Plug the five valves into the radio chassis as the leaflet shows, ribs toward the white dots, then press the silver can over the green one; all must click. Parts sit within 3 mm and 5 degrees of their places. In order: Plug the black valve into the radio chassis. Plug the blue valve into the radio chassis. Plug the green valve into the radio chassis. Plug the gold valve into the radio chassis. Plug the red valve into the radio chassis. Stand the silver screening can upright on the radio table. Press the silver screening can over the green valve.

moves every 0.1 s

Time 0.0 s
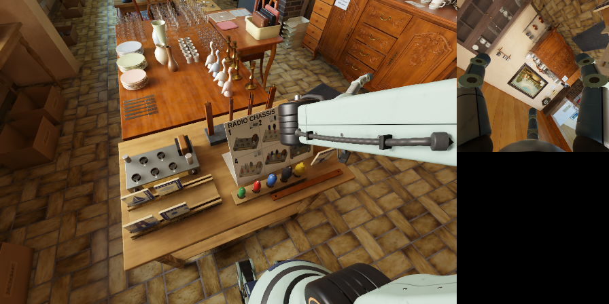C554 R584578334585529543450524583142t500418647i571541647m429541647e551505242

hold
B500501501
B500505503
B501511507
B502517510
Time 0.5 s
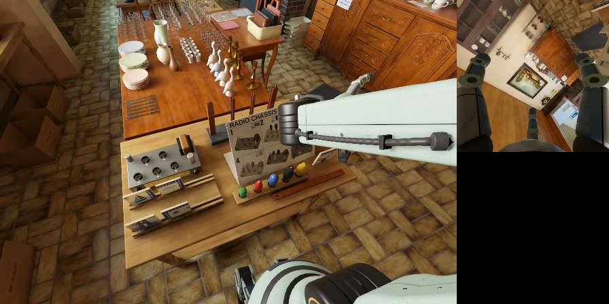C554 R584578334585530543450524583142t500418647i571541647m429541647e550505242

B502521513
B502525515
B502529518
B502532520
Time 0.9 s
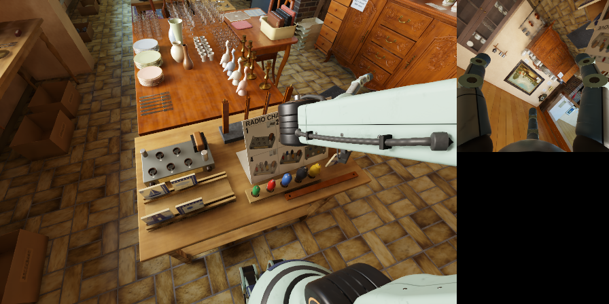C554 R584578334585530543450524583142t500418647i571541647m429541647e551505242

B502534521
B502535522
B503536522
B503536522
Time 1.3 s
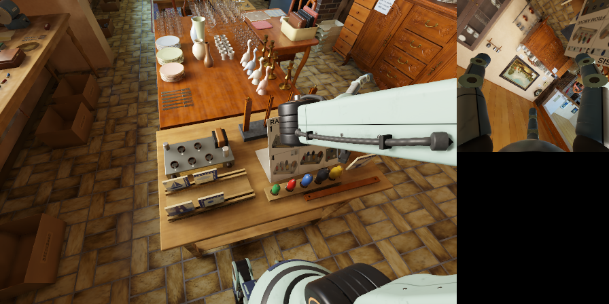C554 R584578334585530543450524583142t500418647i571541647m429541647e551505242

B502534521
B502532520
B502530519
B502527517
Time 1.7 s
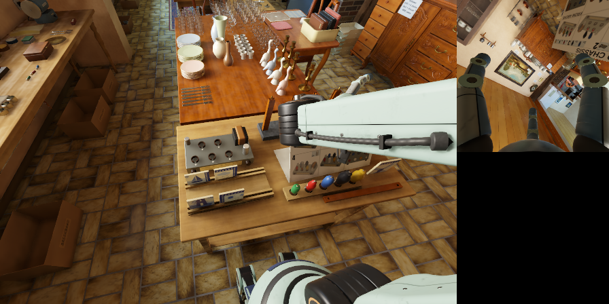C554 R584578334586529543450524583142t500418647i571541647m429541647e551505242

B502523514
B501518511
B501513508
B501508505
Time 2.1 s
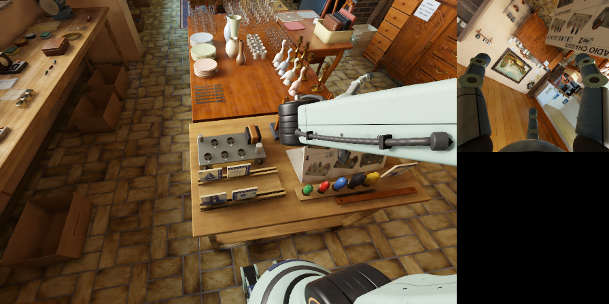C554 R584578334586529543450524583142t500418647i571541647m429541647e552505242

hold
hold
hold
hold
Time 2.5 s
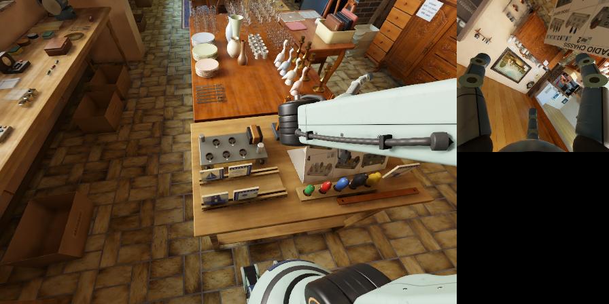C554 R584578334585530543450524583142t500418647i571541647m429541647e551505242

hold
hold
hold
R502500501501501501500t500501500i499500500m501500500
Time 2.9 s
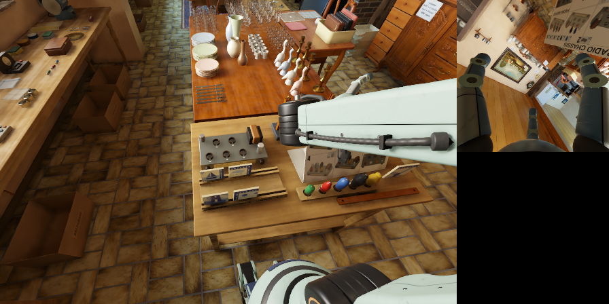C554 R584578334585529543450524583142t500418647i571541647m429541647e551505242

R510500505504504505500t500512500i490494500m510494500
R519499510508507510500
R527500514513512517500t500510499i491495499m509495499
R532501515518516524500t500507499i491495499m509495499
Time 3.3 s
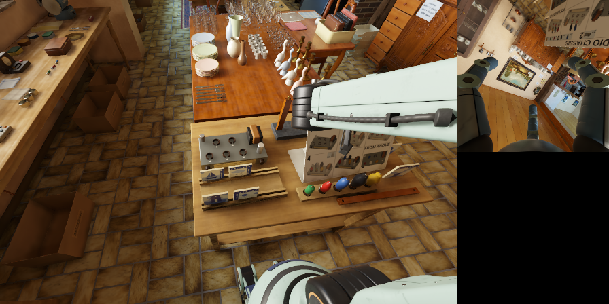C554 R592578338585538537458506591123t500430647i560535647m440535647e550505244

R532504514520519527500t500506500i490495500m510495500
R529508512520521528500t500505500i490494500m510494500
R526511511521524527500t500506500i489494500m511494500
R524513510520526526500t500507500i490494500m510494500
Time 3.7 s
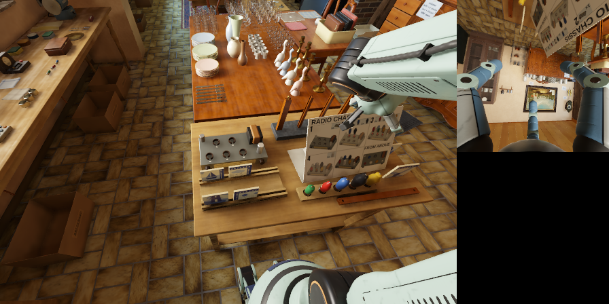C554 R605582343575561526496466594100t500438646i548528647m452528647e548505249

R522515509518528525500t500508500i490494500m510494500
R521516508516529524500t500509500i490494500m510494500
R520519507514530522500t500509500i490494500m510494500
R519521506512532522500t500509500i491494500m509495500
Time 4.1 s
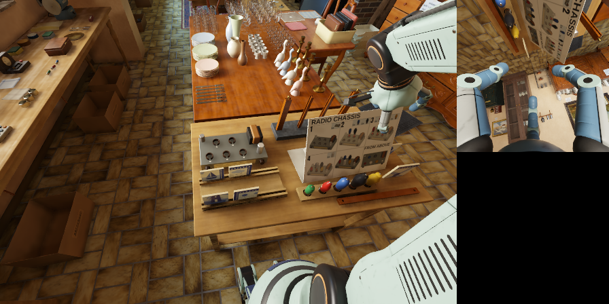C554 R615590346558581514550452572074t500449646i536521647m464521647e552507261

R519523506509532521500t500511500i496497500m504497500
R520527507506533521500t500512500i496498500m504498500
R520533506504533521500t500504500i499500500m501499500
R520538506503532520500t500507498i486492496m514492496
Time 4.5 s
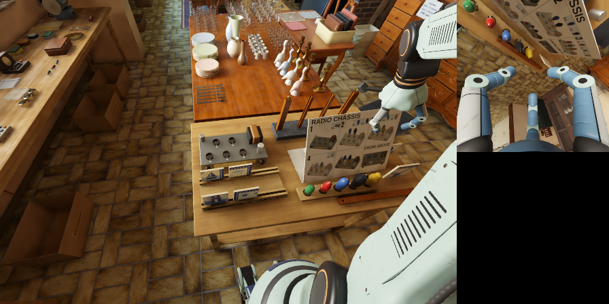C554 R623603348532595500590469530058t500461647i531518647m469518647e562513276

R520546505503531519500t500505500i499499500m501499500
R519553504503530517500t500510498i490494497m510495497
R516558503504527513500t500501501i506503502m494503502
R512561502506523509500i505503501m495503501
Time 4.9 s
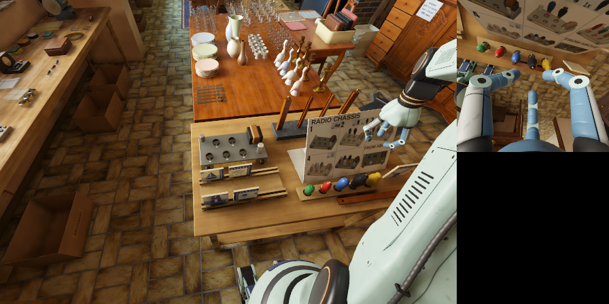C554 R630626350506600495599493485042t500468645i524513645m476514645e578525290

R507556501505517505500
R503548500503511503500
R501535500502505501500
R501521500
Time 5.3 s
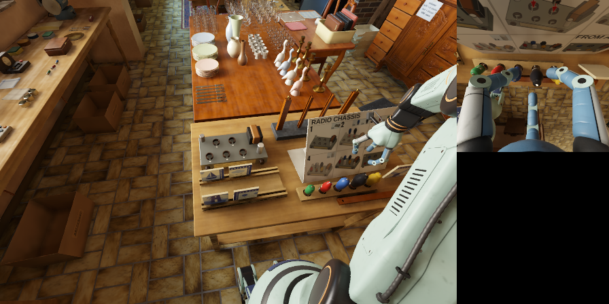C554 R632647350499600500594500466053t500465647i530517646m470517646e585533296

R500510500
hold
R499500500500500500500
hold
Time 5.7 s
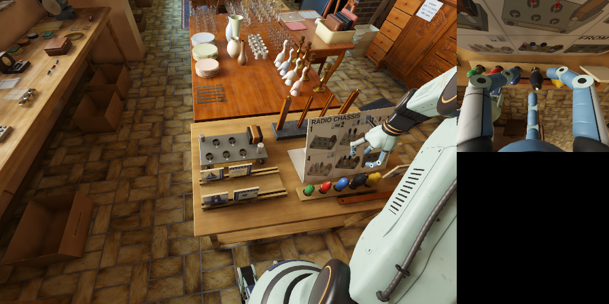C554 R632649350500600500594500466053t500465647i530517646m470517646e586534297

R500500500
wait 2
R505500489
R509503478
R512513471500499500500
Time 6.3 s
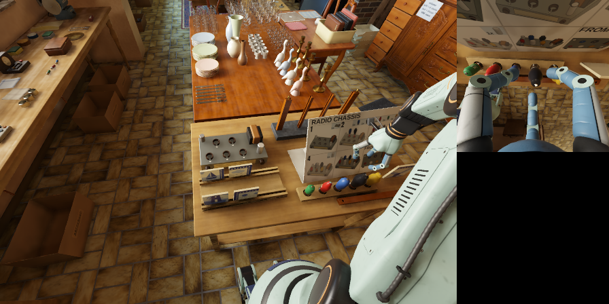C554 R634650345500600500594500466053t500465647i530517646m470517646e587533295

R513523470
R509529480500499500500
R503532492
R500532498
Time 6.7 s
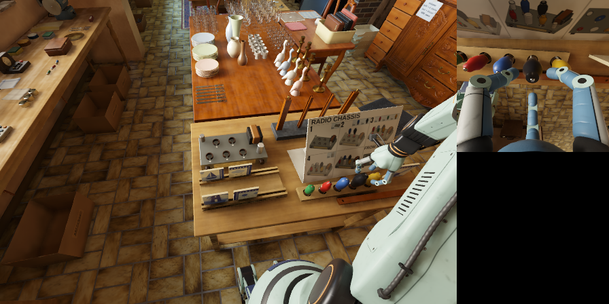C554 R637662337499600500595501468053t500465647i530517646m470517646e592536296

R500529500
R500523500500501499500
R500517500
R500509501
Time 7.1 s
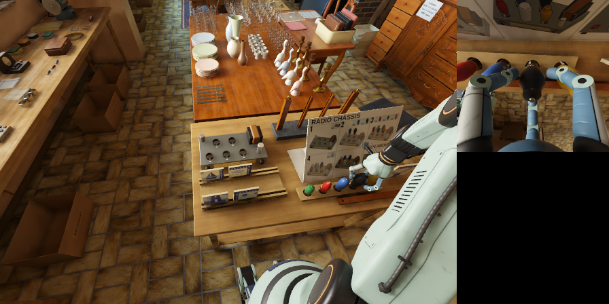C554 R637672336500600500594500467053t500465647i530517646m470517646e595542299

hold
R500500500
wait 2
Rt500505500i496498500m504498500
hold
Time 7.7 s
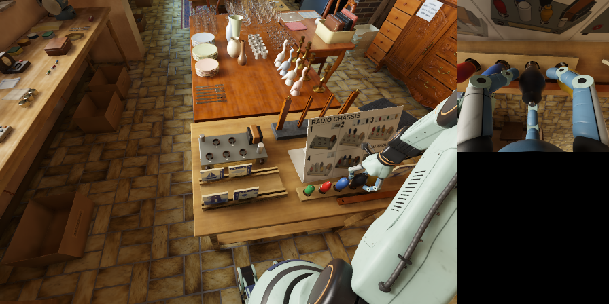C554 R637673337500600500594500467052t500466647i530517646m470517646e596543299

Rt500505500i496498500m504498500
Rt500505500i496498500m504498500
Rt500505500i496498500m504498500
Rt500499500i499499500m499500500
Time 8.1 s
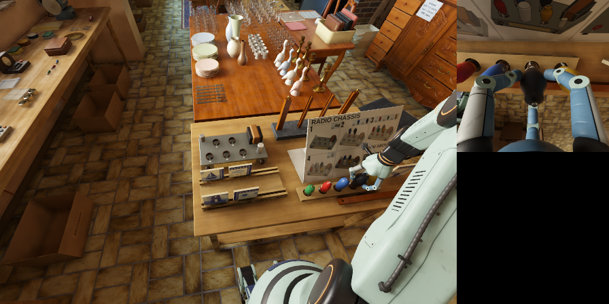C554 R637673337500600500594500467043t500472647i526515647m474515647e595543299

Rt500506498i492495497m508495497
Rt500513495i484491493m516490493
Rt500519492i479488489m522487489
hold
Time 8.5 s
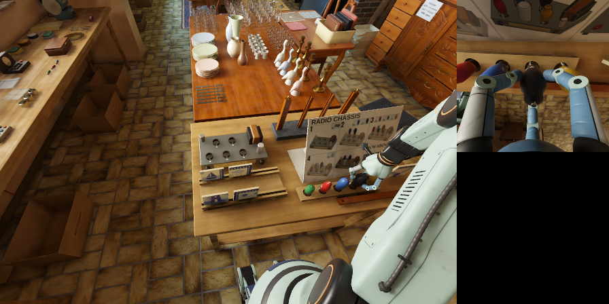C554 R637673337500600500594500467040t500473646i524514646m475514646e595543299

Rt500517493i480488490m521488490
hold
hold
R500490500
R500480500500499500500
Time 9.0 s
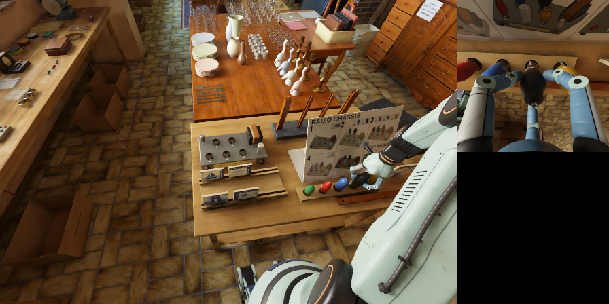C554 R637670337500600500594500467039t500473646i524514646m476514646e595542299

R499473499
R500468499500499500500
R500467500
R500467500500499501500
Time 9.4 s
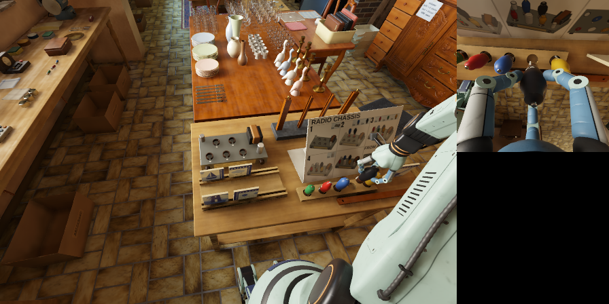C554 R637657337500600500595500468039t500473646i524514646m476514646e591534294

R500467500
R498468500499498500500
R485476499500491497500
R470484497501483494500
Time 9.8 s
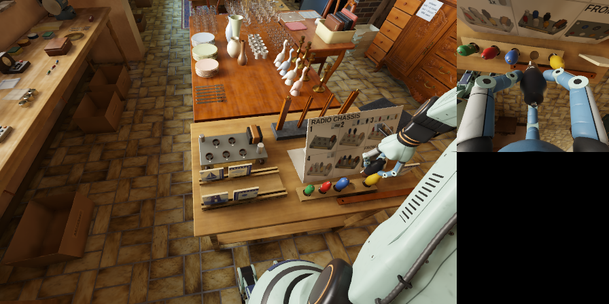C554 R633645336503600501598497478039t500473646i524514646m476514646e584527289

R456492496504474489500
R447498495507467486500
R441501494510466485500
R440501495513468486500
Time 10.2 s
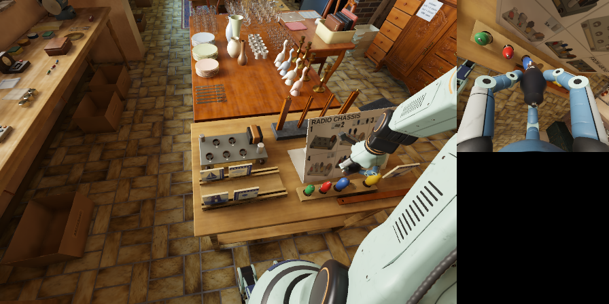C554 R610643335520596519594476524039t500473646i524514646m476514646e567516280

R440501499514468488500
R442501504513467489500
R442501511510466489500
R440501519506465490500
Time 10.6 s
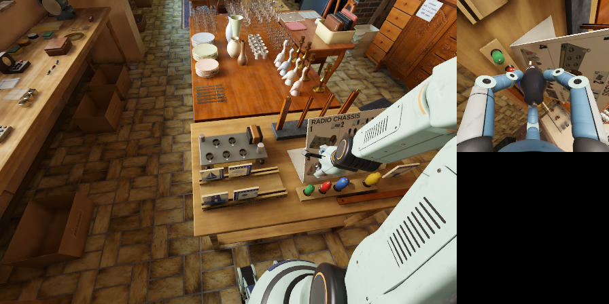C554 R585643339520587545566454560039t500473646i524514646m476514646e556511273

R442501527502465491500
R446500534500466491500
R450500539500468491500
R451500542500469491500
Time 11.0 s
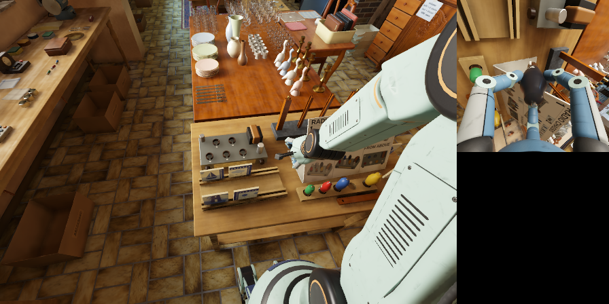C554 R562643354508585553521447582039t500473646i524514646m476514646e551513278

R452500544498471492500
R453500544495472492500
R454500544490474492500
R452500544486475492500
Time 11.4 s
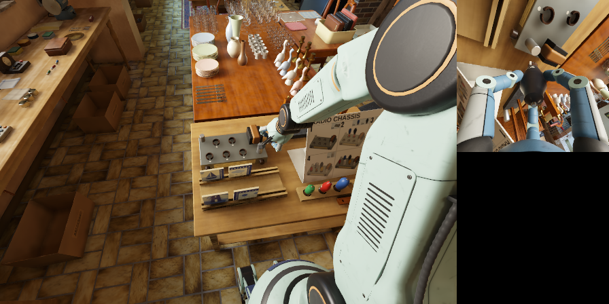C554 R545643370499589546484454588039t500473646i524514646m476514646e547518288

R449499543483475493500
R451499542481475494500
R451500542480476495500
R452501540482478495500
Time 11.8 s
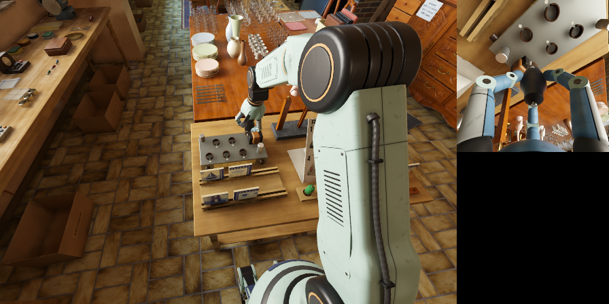C554 R520644390497599514444487582039t500473646i524514646m476514646e538533306

R455502535486480496500
R461503529489483497500
R474507519494489498500
R488510510499494499500i481487490m521489490
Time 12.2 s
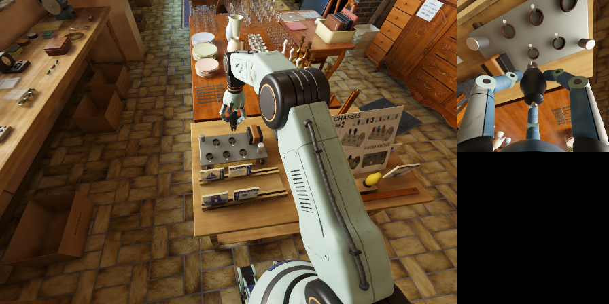C554 R506647400500600499428501569039t500473646i524514646m476514646e529556320

R497506504
hold
R500500500
hold
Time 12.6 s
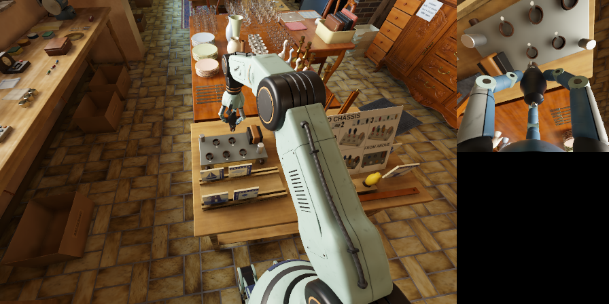C554 R506648401500600500427500568039t500473646i524514646m476515646e528558321

hold
R500507495500501501500
R500515490500502501500
R499520489
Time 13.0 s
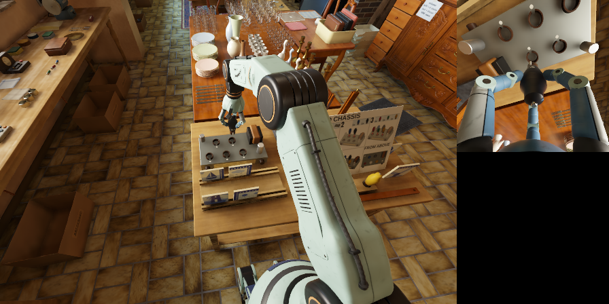C554 R505652399499600500428499569039t500473646i524514646m476515646e528557321

R499522492500501501500
R499519496
R500515499
R500511499
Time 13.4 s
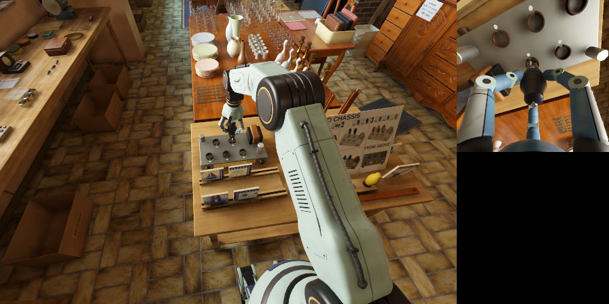C554 R505660397499600500428499570039t500473646i524514646m476515646e527558321

R500509500
R500507500i480488490
R500508500
hold
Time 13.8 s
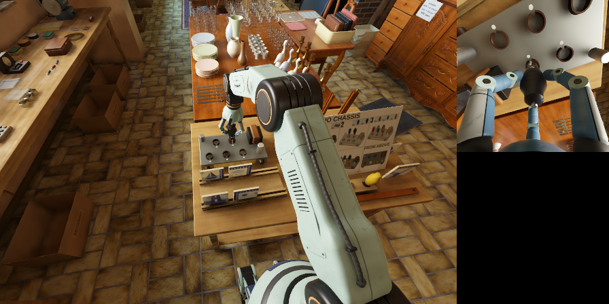C554 R505662397498600500428499570039t500473646i524514646m476515646e527560322

hold
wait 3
R500507500
R500510499
R500511499
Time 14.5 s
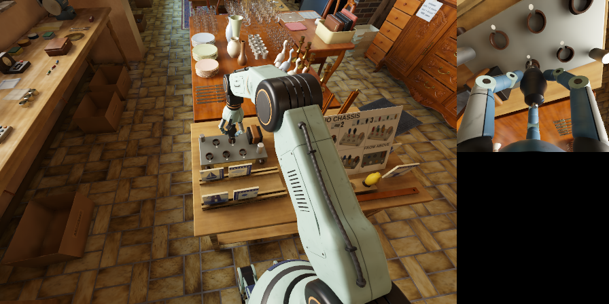C554 R505663397498600500428499570039t500473646i525514645m476515645e527560322

R500512499
R500511499
hold
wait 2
R500506500
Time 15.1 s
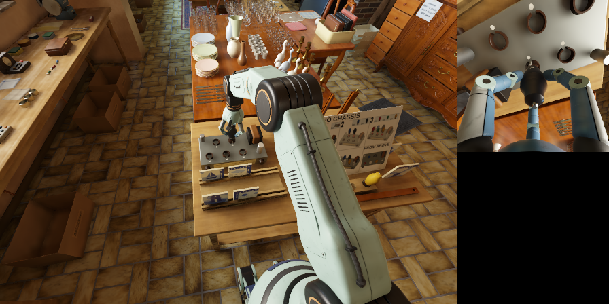C554 R505664397498600501428498570039t500473646i525514645m476515645e527560322

R500502500
R500500499
R500498499
hold
hold
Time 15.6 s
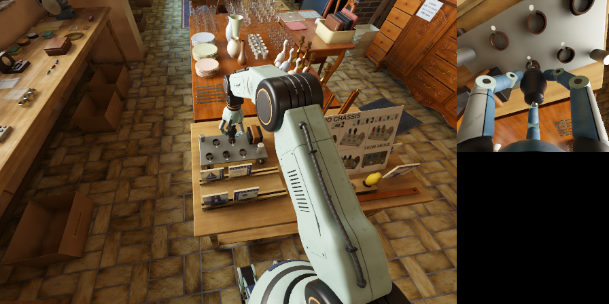C554 R505663396499600500428499570040t500473646i525514646m476515646e527559322

hold
R500499500t500508497i489494496m510493496
R500500500t500501500i499500500m501500500
Rt500498500i502501500m498501500
Rt500496500i503502500m497502500
Ri503502500m497502500
Ri502501500m498501500
Rt500497500
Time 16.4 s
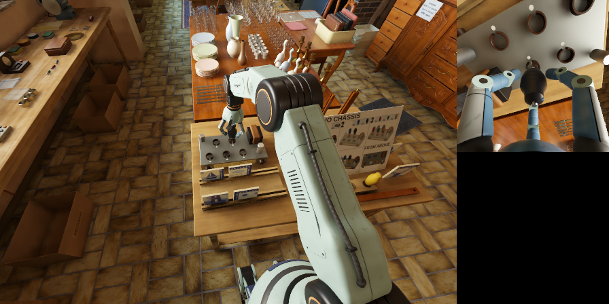C554 R505663396499600500428499570048t500469646i528516646m472517646e527559322

Ri501501500m498500500
R500499500t500498500
R500490500t500499500
R500479500m499500501
R500468499i501500501
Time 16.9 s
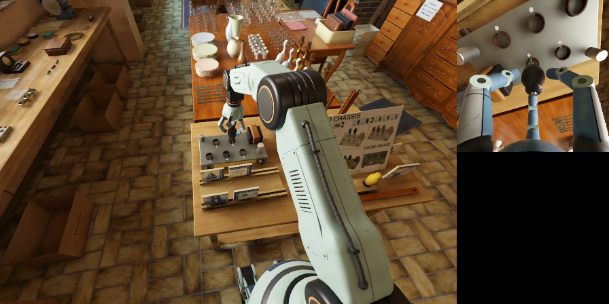C554 R505657396498600500428499570052t500466646i529517646m470517646e528557321

R503464497501501500500
R517474490505509502500
R533489482511517504500
R542497476518520506500
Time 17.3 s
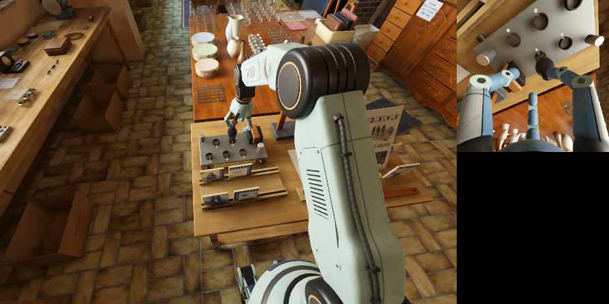C554 R513648392496599509438490578053t500466646i530517647m470517647e533542312

R543500473523521507500
R541501472524521508500
R541502473525522509500
R541503472524523511500
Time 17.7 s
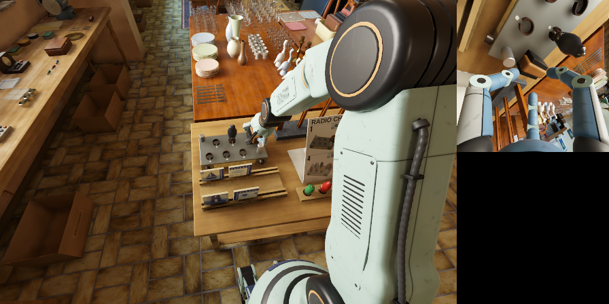C554 R533648380494586551474450582053t500466646i530517647m470517647e542525297

R543503470523524513500
R548501467519526514500
R551501465514529515500
R551501465507530516500
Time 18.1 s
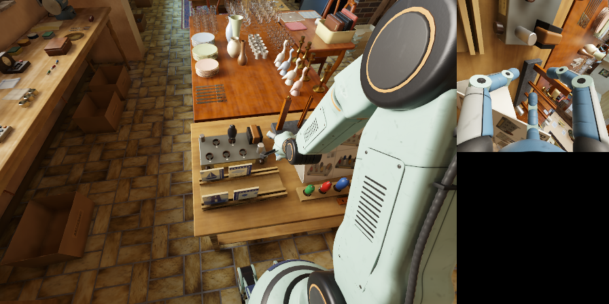C554 R554647365502570572519430568053t500466646i530517647m470517647e549521292

R551501466502531517500
R553501467500533517500
R553500470498534517500
R551500475493533517500
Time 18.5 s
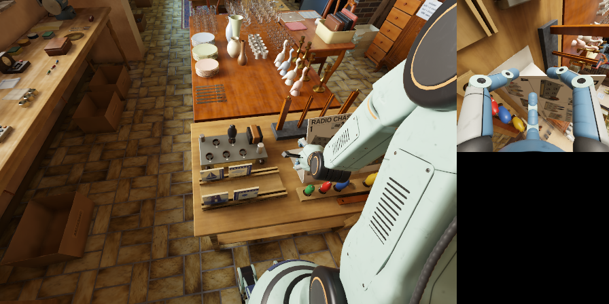C554 R577647351517573566566442547053t500466646i530517647m470517647e556518287

R549500480487532516500
R546500487483529515500
R542500492480526514500
R540501495479525513500
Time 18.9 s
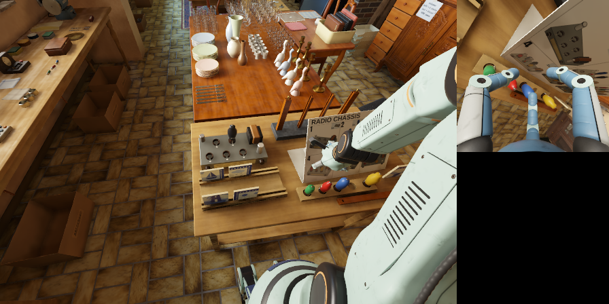C554 R595648344521591537592469524053t500466646i530517647m470517647e561516282

R540502497480526514500
R542504497482530515500
R539508499485531515500
R535515501488530514500
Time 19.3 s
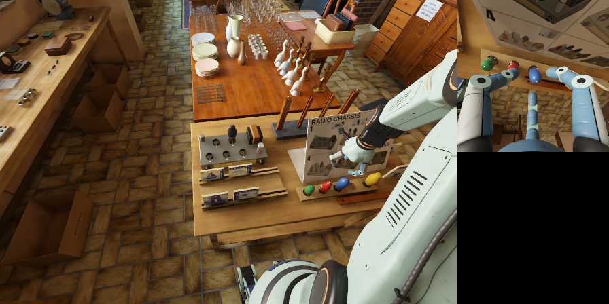C554 R611651342510599509599491490053t500466646i530517647m470517647e572522289

R529520501492525511500
R518520501496515506500
R506516501499506502500
R500509500
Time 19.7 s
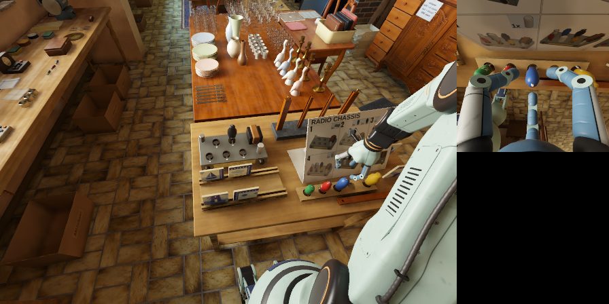C554 R619659342499600500594501466053t500466646i530517647m470517647e581531296

hold
hold
hold
hold
R502500501500506500500t500501500i496498499m503498499
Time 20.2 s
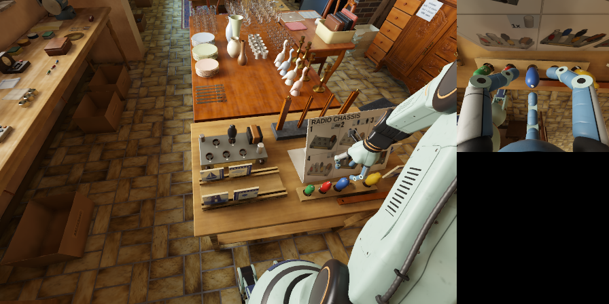C554 R619660342500600500594500465053t500466646i530517647m470517647e582531297

R506500501500514500500t500507499i489494497m510494497
R509500501500523500500t500502500i496498499m504498499
R511500501500531500500t500508498i490494497m511494497
R512500501500536500500t500500501i503502502m498502502
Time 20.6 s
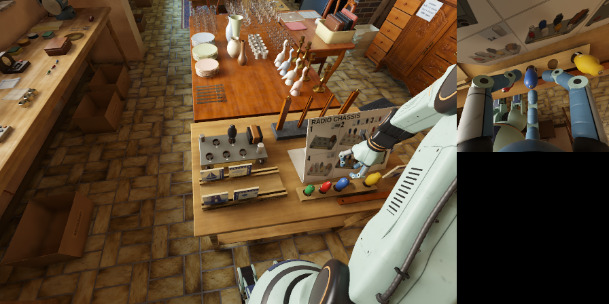C554 R623660342500600500573500431035t500472645i521512645m479512645e583532297

R513500501500538500500
R512500501500535500500i505503502
R511500501500530500500m497501500
R509500501500522500500
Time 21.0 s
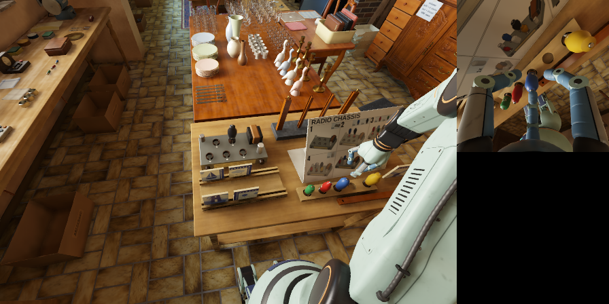C554 R628660343500600500532500405044t500470647i526515647m474515647e586534297

R506500500500515500500
hold
hold
R500500501500500500500
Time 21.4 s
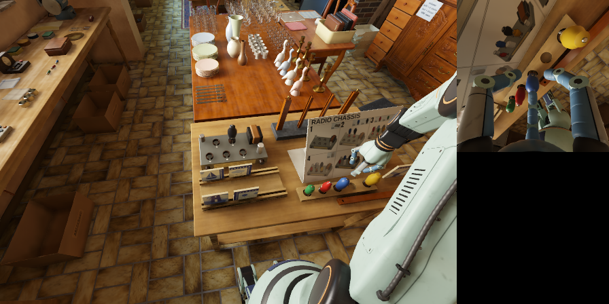C554 R629660343500600500522500403044t500470647i526515647m474515646e587534297

hold
R500500500
hold
hold
R492501493
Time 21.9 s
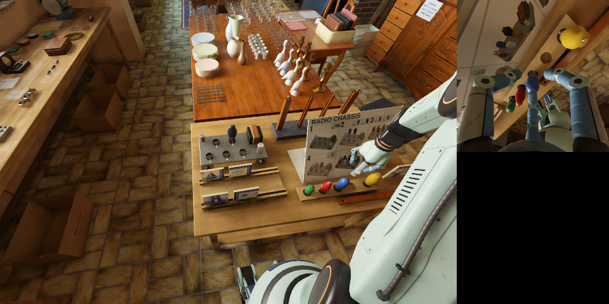C554 R629660343500600500522500403044t500470647i526515647m474515646e587535297

R483502485500501500500
R479509481500502500500
R480517481500503500500
R488525488499503500500
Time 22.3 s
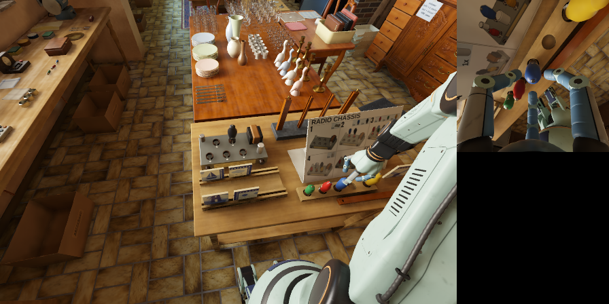C554 R621664335500600501520501402044t500470647i526515647m474515646e584532296

R496527496499502500500
R499523500500501500500
R500517500500501500500
R500509500
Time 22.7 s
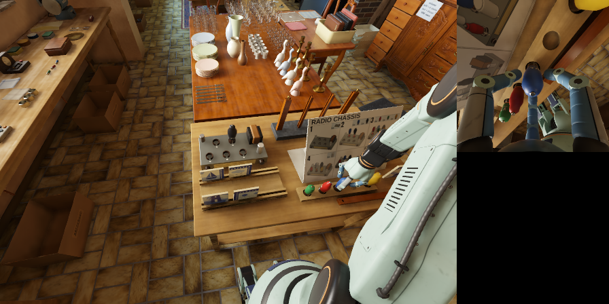C554 R620674334500600500517500401044t500470647i526515647m474515646e587537300

hold
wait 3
Rt500505500i495497500m504498500
hold
Rt500505500i495497500m504498500
